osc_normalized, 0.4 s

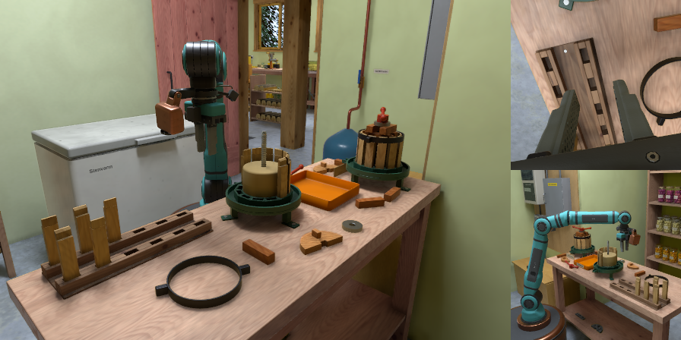R 759 95 251, 0 1 -100, 64 77 1, 34. Base. Camera 1661 273 500, -95 -5 -32, -6 100 0

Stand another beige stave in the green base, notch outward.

[0.239, -0.541, -0.098, -0.004, 0.007, 0.000, 0.38, 0.000, 0.000, 0.000]
